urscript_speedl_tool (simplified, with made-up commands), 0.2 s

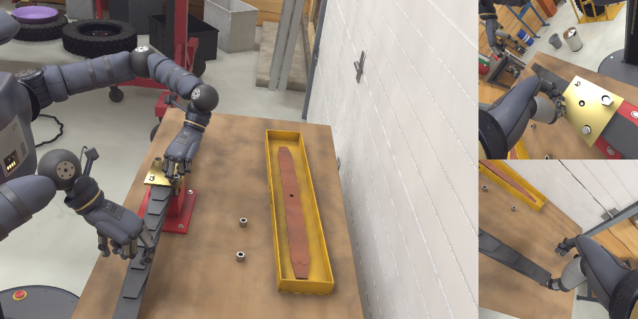R -168 691 716, 0 100 0, 100 0 -10, 61, tips 15 9 125, 24 85 126, 6 85 126, -10 40 66, -22 39 60. L -106 747 1078, 1 100 0, 48 -1 88, 11, tips 16 -35 124, 24 -60 125, 6 -61 125, -10 -43 56, -22 -42 51. Base. Camera 892, 5 53 85, 100 -8 0

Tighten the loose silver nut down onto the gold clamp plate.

right: speedl(in_tool([0.000, 0.000, 0.000, 0.00, 0.00, 0.00]), a=5)
right: rq_move(92)
right: set_thumb([0.000, 0.000, 0.000])
right: set_index([0.000, 0.000, 0.000])
right: set_middle([0.000, 0.000, 0.000])
right: set_ring([0.000, 0.000, 0.000])
right: set_little([0.000, 0.000, 0.000])
left: speedl(in_tool([-0.002, 0.000, 0.000, 0.00, -0.02, 0.38]), a=5)
left: rq_move(254)
left: set_thumb([0.000, 0.000, 0.000])
left: set_index([0.000, 0.000, 0.000])
left: set_middle([0.000, 0.000, 0.000])
left: set_ring([0.000, 0.000, 0.000])
left: set_little([0.000, 0.000, 0.000])
set_base([0.000, 0.000, 0.00])
